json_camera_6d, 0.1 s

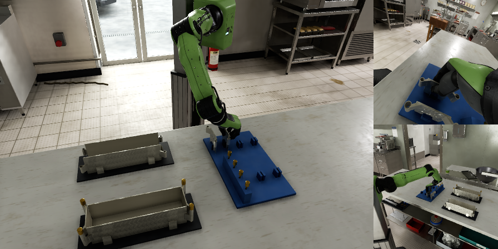R 158 35 1025, -7 62 78, 96 -16 21, 0, tips 15 41 124, 20 54 125, 3 54 125, -13 53 122. Base. Camera 712, 0 -80 -60
{"arm": {"position": [0.158, 0.035, 1.025], "rotation": [-0.259, -0.769, 0.585, 0.964, -0.164, 0.211], "gripper": 0.000, "thumb": [0.015, 0.041, 0.124], "index": [0.020, 0.054, 0.125], "middle": [0.003, 0.054, 0.125], "ring": [-0.013, 0.053, 0.122]}, "base": [0.000, 0.000, 0.000]}

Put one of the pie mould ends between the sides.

{"arm": {"position": [0.157, 0.034, 1.024], "rotation": [-0.259, -0.773, 0.580, 0.964, -0.166, 0.209], "gripper": 0.000, "thumb": [0.017, 0.060, 0.116], "index": [0.020, 0.044, 0.121], "middle": [0.004, 0.047, 0.122], "ring": [-0.012, 0.049, 0.120]}, "base": [0.000, 0.000, -0.001]}
